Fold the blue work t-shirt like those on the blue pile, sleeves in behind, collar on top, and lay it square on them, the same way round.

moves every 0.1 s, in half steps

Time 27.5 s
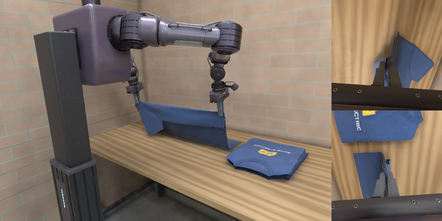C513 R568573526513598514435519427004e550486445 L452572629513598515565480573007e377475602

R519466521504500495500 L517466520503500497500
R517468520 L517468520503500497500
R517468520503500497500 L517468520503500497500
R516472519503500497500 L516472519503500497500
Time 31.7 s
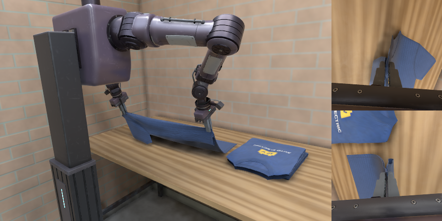C513 R547587502524593527438536430004e542486417 L431587605524593527562464570007e350481590

R468544464507500495500 L468546464507500495500
R469546465505500494500 L469546465505500494500
R472546465505500494500 L471546467504500495500
R472546468507500495500 L471546469504500495500e494516492
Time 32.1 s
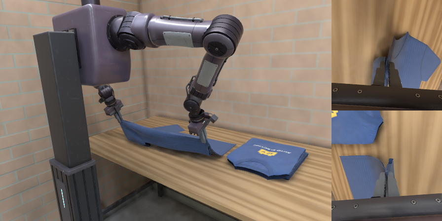C513 R541597495527591531439541432004e539487413 L425597598527591531560459568007e347483587

R474548469505500497500 L471546469505500494500e494520492
R472548471504498495500 L471548469507500495500e501522498
R474548472505500494500 L477548472505500497500e509528502
R477546472507500495500 L478546473504500495500e510532501
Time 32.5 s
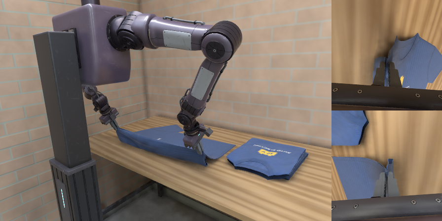C513 R535608489530589534441545433004e539491414 L419608591530589534559455567007e348489587

R478544473505500497500 L475544473504500495500
R475540473503500497500 L474540472504500495500
R475536473503500497500 L477538472
R475532473503500497500 L475534473503500497500e505530494
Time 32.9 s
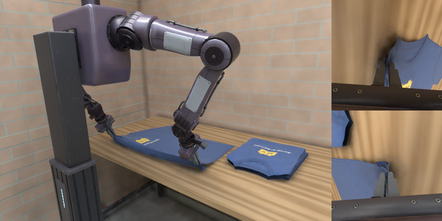C513 R530617483532588536442548434004e538497416 L414617585532587536558452566007e350496587

R475530473503500497500 L475530473
R477526472e499520513 L475526471
R477522475501500498500 L478522476501500498500
R488512487 L486514485
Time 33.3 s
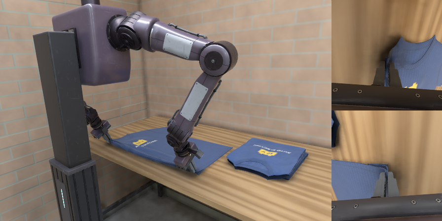C513 R525623477533587538443550435004e538502418 L409623580534587537557450565007e352501586

hold
R498502499
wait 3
L500500500
hold
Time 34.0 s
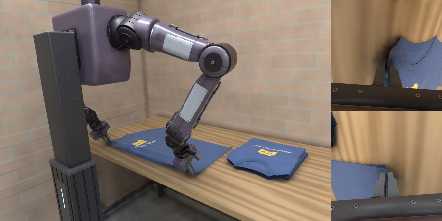C513 R524623477533587538443550435004e538503418 L408623579534587537557450565007e352502586

hold
L500502500
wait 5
R500500497500500500514 L498498499502500501511
R500498497500502500526 L498498499502500501523
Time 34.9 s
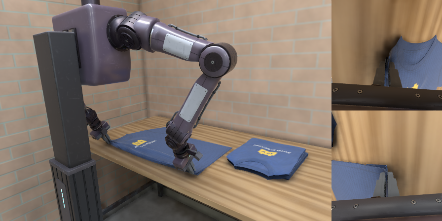C513 R524623476533587537443550435004e538503418 L409623580533587538558450565007e352502586

R498496499 L500498497
R497496497500500500526 L498496496500500500521
R498498496
R498498496 L497498497
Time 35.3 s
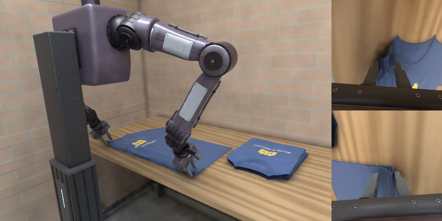C513 R524622476533587537442550435031e538502418 L408623579533587538558450565032e351501586

R495496496 L495496496
R494496495 L494496495
R491494489 L491494489
R486492485 L486492483
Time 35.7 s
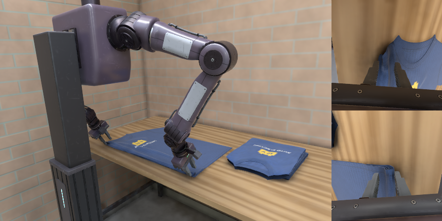C513 R523621474533587537442550435031e537501417 L407621577533587538558450565032e351501585

R485488484 L485488484499498502500
R486484485499500502500 L486484485
R489482488 L491482489499500502500
R494480492497500503503e493480478 L492478491497500503500
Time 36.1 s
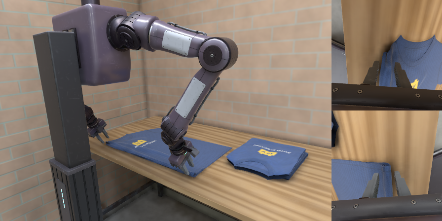C513 R520617472532587536442548435031e537499414 L404617575531588537558452566032e348498585

R497474497496500505500 L498472496495500503500
R503468503493500505508 L500468503493500505507
R511462512489500509500 L509464511489500509500
R517458520487500512505 L517458517487500512513
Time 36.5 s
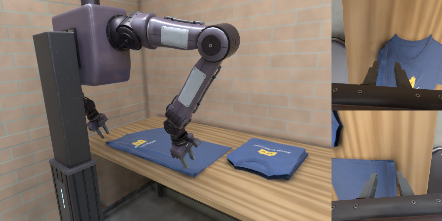C513 R522610473527591531439541432044e536491409 L406610576527591531560459569033e343490583

R520460525487500512500 L522460524487502512500
R523466528487500512504 L525466527487500512508
R528476529487500512500 L528476529487500512500
R531484532488500511500 L528484535488500511503
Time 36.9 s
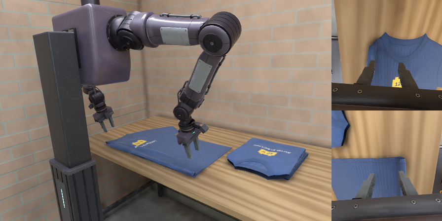C513 R527603480519596522436529429049e536486408 L412603582519596522563471572051e342484583

R535488539488500511500 L533488539488500511500
R540490543488500511505 L537490543488500511500
R541492544489500509500 L540492545489500509500
R540494545491500508500 L542496547492500509504
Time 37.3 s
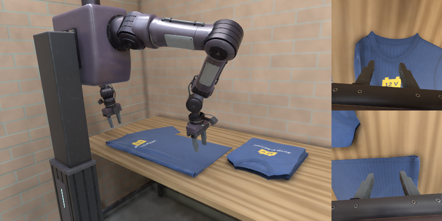C513 R536600490512598514434518427054e541490417 L420600593512598514565482574055e349487588

R540498545491500508500 L540498545492500509500
R537500540492498506500 L537498540492502506500
R520500523 L522498524
R505498507
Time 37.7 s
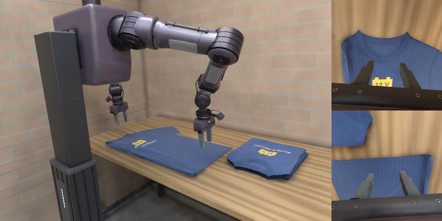C513 R543600498508599510434512426054e544493426 L427600600508599509566488574055e358491593

L495500496
R498500496
hold
hold
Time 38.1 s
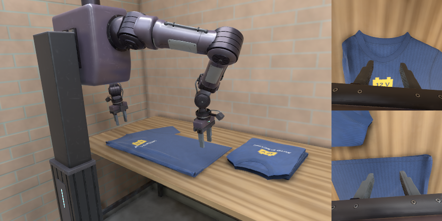C513 R543600497508599510434513426054e544493426 L427600600508599509566487574055e358491593

R500502500 L498502499
L498502499
R498502499
hold
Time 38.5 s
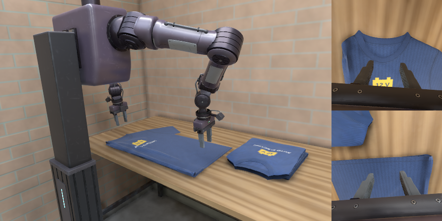C513 R543600497508599510434513426054e544493426 L427600600508599509566487574055e358491593

hold
hold
R514508517496500502504e511504533 L512508516497500503504
R530516536495500503509 L528518535496500505508
R538522551493500505500 L539524544495498506500
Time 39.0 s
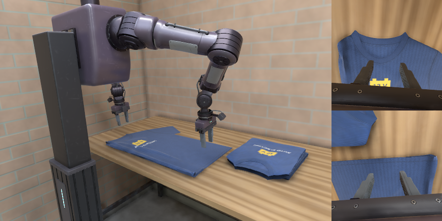C513 R546602501507599508434510425054e546495432 L429602604507599508566490574055e362493595

R536524550493500505513 L537524546493500505513
R536524547493500505500 L537524546493500505500
R536526544495500506504 L536526544495500506500
R536528547496502505500 L536528541496500505500e570518511
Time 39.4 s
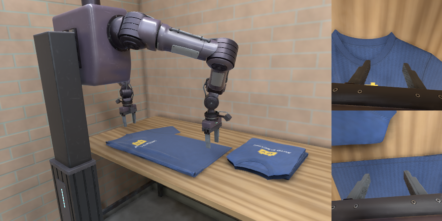C513 R554608512502600502434503425071e547500447 L438608614502600503566497575068e376498598

R534530546496500502500 L534530540497500503504
R530530539496500502500 L530532536497500503500
R525530532 L523532531
R520532525500500500500 L520530525
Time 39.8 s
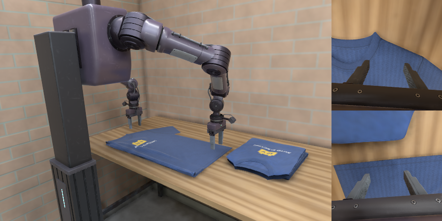C513 R561615522500600499433500426071e545505462 L445615623500600500566500575072e390502599

R519530521 L517530520
R516530519 L512530516
R511528515 L511528515
R508526509 L508524512
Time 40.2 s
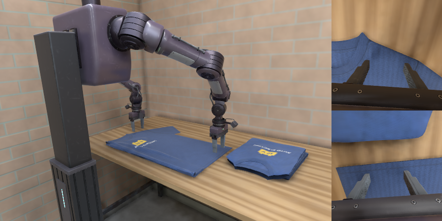C513 R565621526500600499434499425071e541509470 L448622627500600500566500575072e398507597

R506522508 L505522507
R502516504 L503518503
R500512500 L501512498500500500500
R500512497 L498510499
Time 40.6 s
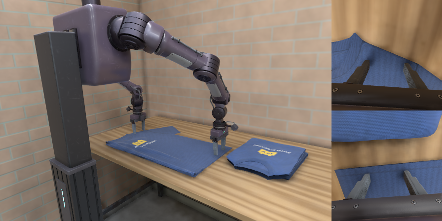C513 R566625527500600499433500425071e539511474 L449626628500600500566500575072e402509595

R498510499 L498508499
R498508499 L500508497
R498506499 L498506499
L498504499
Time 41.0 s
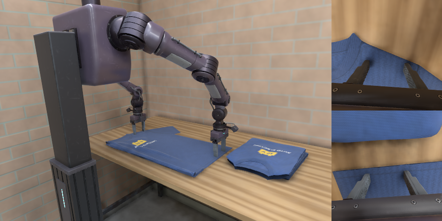C513 R566627527500600500433500425071e538512475 L449627628500600500566500575072e403510594

hold
hold
R498504499 L498504499
R498506499500500500492 L498506499500500500490
L498506499500500500490
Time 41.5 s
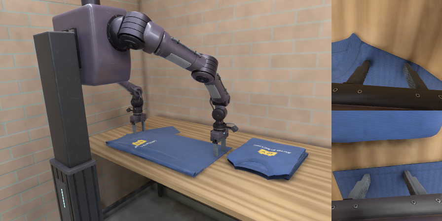C513 R566627527500600500433500425071e538512476 L449627628500600500566500575072e403510594

L498506499500500500490
hold
hold
hold
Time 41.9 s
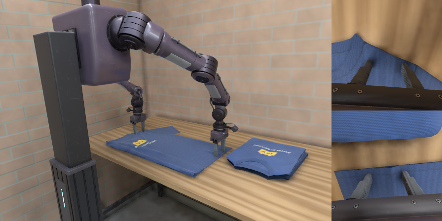C513 R566627527500600500433500425063e538513476 L449627628500600500566500575062e404510594

R497506497500500500491 L497504497500500500492
hold
hold
hold
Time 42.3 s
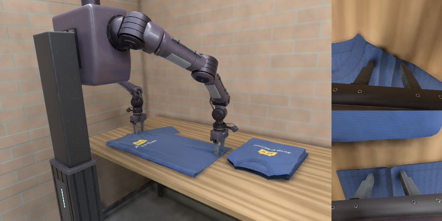C513 R566627528500600500433500425054e538513476 L449627628500600500566500575055e403510594

R498506496499500502492 L498506499502500501492
hold
hold
hold
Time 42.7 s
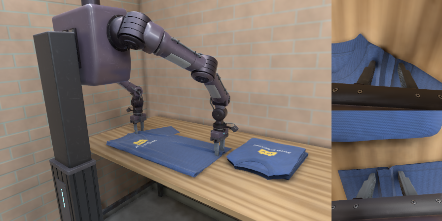C513 R566627528500600500433500425047e538513476 L449627628499600500566500575047e404510594

R498506496500500500492 L497506497500500500492
hold
hold
hold
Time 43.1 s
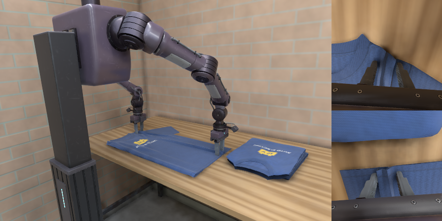C513 R566627528500600500433500425039e538513476 L449627628500600500566500575040e403510594

R498506496498500499490 L497506497500500500490
R498506496498500499490 L497506497500500500490
hold
hold
R498506496499500502493 L498506499500500500493
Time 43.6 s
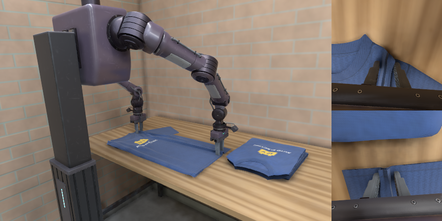C513 R566627528500600500433500425030e538513476 L449627628500600500566500575030e403510594

hold
R498506496500500500500
hold
hold
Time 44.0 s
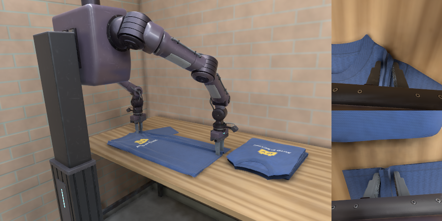C513 R566627528500600500433500425023e538513476 L449627628500600500566500575024e403510594

hold
R498506496500500500490 L497506497502500501490
R498506496500500500490 L497506497502500501490
L498506499500500500490
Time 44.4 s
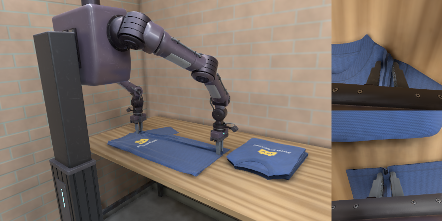C513 R566627528500600500433500425014e538513475 L449627628499600500566500575024e403510594

hold
hold
L497506497500500500492
R498506496497500500494
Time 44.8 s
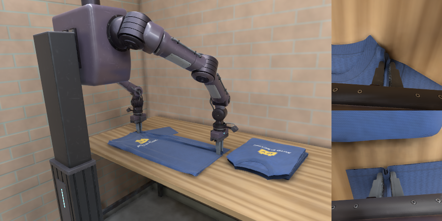C513 R566627528500600500433500425014e538513475 L450627628500600500566500575009e403510594

hold
hold
R498506496500500500500
hold
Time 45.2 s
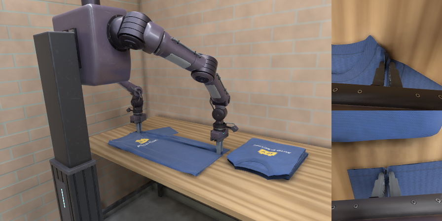C513 R566627528500600500433500425008e538513476 L450627628500600500566500575009e403510594

hold
hold
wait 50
R491496486 L488494490
R481486476 L480484480
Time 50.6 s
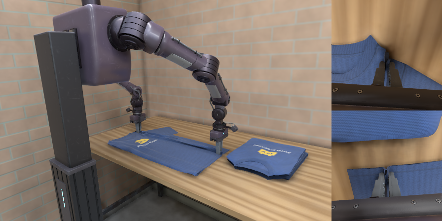C513 R565626526500600499433499425007e539512474 L448626627499600500566501575008e402510595

R477476472499500502495 L476476476
R477470472 L474472475499502502500
R477470469499498502500 L473470474
R477472469e517476465 L474470472499500502500
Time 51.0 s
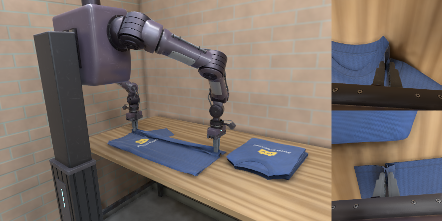C513 R560620520499600499434498425004e543508464 L443620621499600499566502575008e391506597

R474470469497500503500 L472468471499500502500
R472466468 L471466469497500503500
R471464467497500503500 L469466468
R471464467 L472464468496500502500e465474504
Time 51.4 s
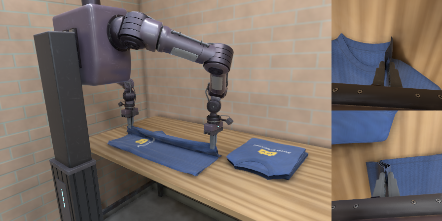C513 R554612513497600497434496425004e546503455 L437612614497600498566504575008e382501598

R471464467497500503500 L471462467496500502500
R471462467496500502500 L471462467497500503500
R471460467496500502500 L468462467496500505500
R469460465496500505500 L468460467
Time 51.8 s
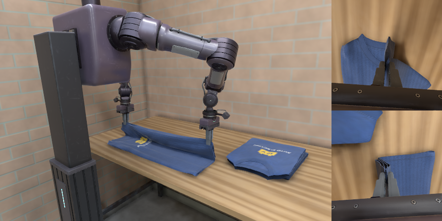C513 R547604506496600494434493425004e548499446 L430604607495600495566507575008e374496598

R469460465496500505500 L469458465497500503500
R468458464496500505500 L469458465496500505500
R470458464496500505500 L469458465495500503500
R469458465 L469460465495500503500
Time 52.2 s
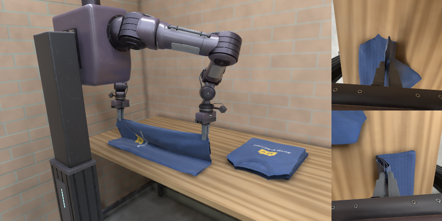C513 R541594498493599492434489425004e548495439 L424594600493599492566510574008e365491597

R469458465496500502500 L469460465
R469460465495500503500 L469458465497500503500
R471460467496500505500 L469458468496500505500
R471460467497500503500e498470475 L471460467496500505500
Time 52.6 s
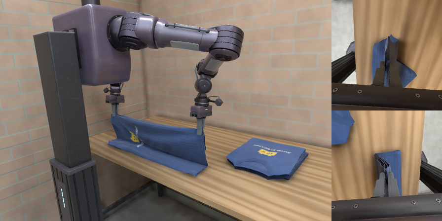C513 R534585491491599490434486426004e547491432 L417585593490599490566514574008e358487594

R472460468497500503500e499468480 L471462467497500503500
R472462468495500503500e499472480 L471462469497500503500
R472462468e496476480 L472462471496500502500
R474464469497500503500e494474479 L474464469496500502500
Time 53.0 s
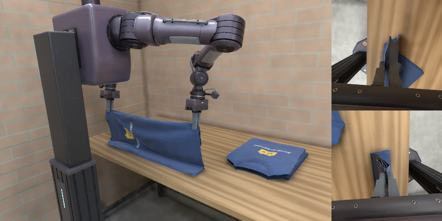C513 R529576484489599487435483426004e546484426 L411576586489599488565516574008e352483591

R475466471497500503500e494476479 L475466471497500503500
R475466473497500503500e493486481 L475468473497500503500
R478472476497500503500e495490485 L479472479497500503500e485482493
R483478480e496486489 L483476483e493476496
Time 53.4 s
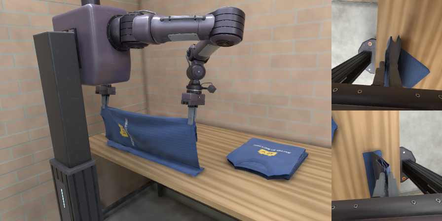C513 R524569479487598486435481426004e544480421 L407569581487598486565519573008e347480588

R486480483499500502500e500490494 L488478484499500502500e493476496
R488482484499500502500e498498496 L485482484e492480493
R486484485499500502500e498500496 L485486487499500502500e492482493
R488486487499500502500e498496496 L488486487e495484496
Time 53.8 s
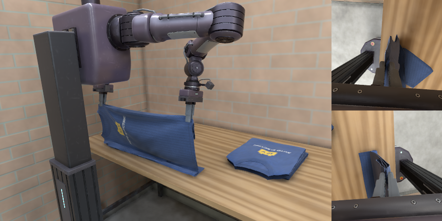C513 R521565476487598485435480427004e543478419 L404566578486598485565520573008e345476586

R492490491e500478500 L492488491499500502500e497488495
Le500494500
hold
R500500497
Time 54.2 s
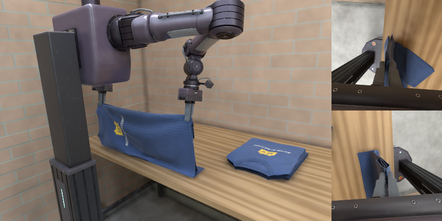C513 R521565476486598484435479427004e543475419 L404564577486598485565521573008e345474586

hold
hold
hold
R498498499 L496498499
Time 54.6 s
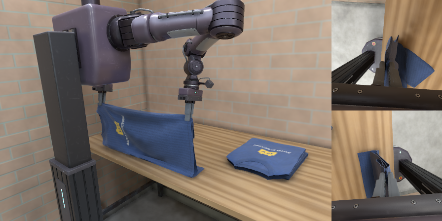C513 R521564475486598484435479427004e543475418 L404564577486598485565521573008e345474586

hold
hold
R498500496
hold
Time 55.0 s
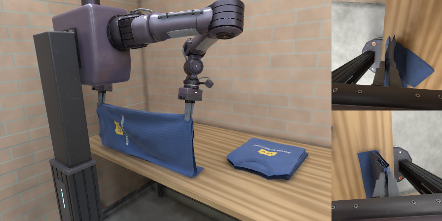C513 R520564475486598484435479427004e543475418 L403564577486598485565521573008e344474585

hold
hold
hold
hold
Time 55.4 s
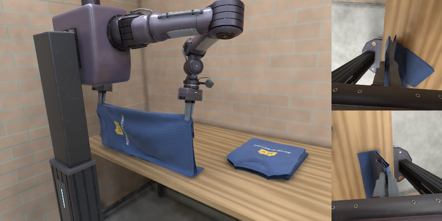C513 R520564475486598484435479427004e543475418 L403564577486598485565521573008e344474586

hold
hold
hold
hold
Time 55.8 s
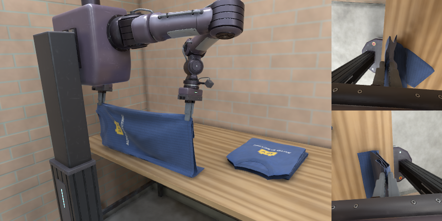C513 R520564475486598484435479427004e543475418 L403564577486598485565521573008e344474586

hold
hold
hold
hold
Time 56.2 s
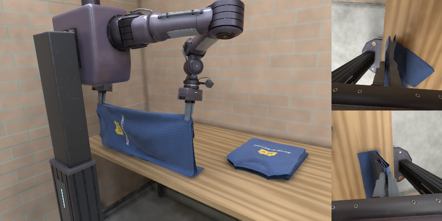C513 R520564475486598484435479427004e543475418 L403564577486598485565521573008e344474586

hold
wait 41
R508506509497500500500 L509508508499500502500
R517514520495500503500 L517514517496500502500
R523520525496500505500 L522518524495500503500
